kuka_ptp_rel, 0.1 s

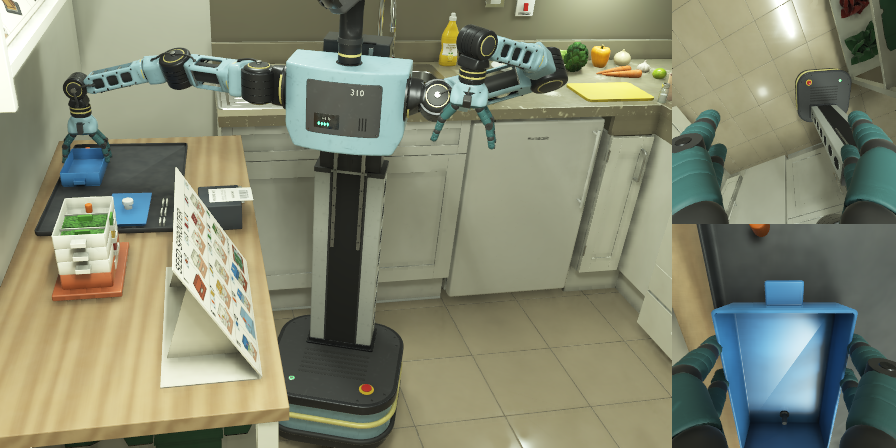R joints 90 114 -112 41 -73 76 -5, 26 -792 44, 0 -1 -100, -32 95 0, 106, tips 19 -60 131, 19 62 131, -19 61 131, -19 -62 132. L joints 33 110 8 132 -47 107 -50, 259 309 325, 0 0 -100, -8 -100 0, 112, tips 19 66 131, 19 -66 131, -19 -66 131, -19 66 131. Torso joints 703. Base. Camera 1803 262 927, -86 -14 -49, -18 98 4

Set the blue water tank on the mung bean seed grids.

R: PTP_REL {A1 -1.00, A2 0.34, A3 1.43, A4 0.54, A5 -0.28, A6 0.49, A7 0.23}
R: GRIP(91.4)
R: SET_ring({ring_x 0.0, ring_y -1.0, ring_z 0.0})
L: PTP_REL {A1 0.06, A2 -0.04, A3 -0.05, A4 0.00, A5 -0.02, A6 0.03, A7 0.00}
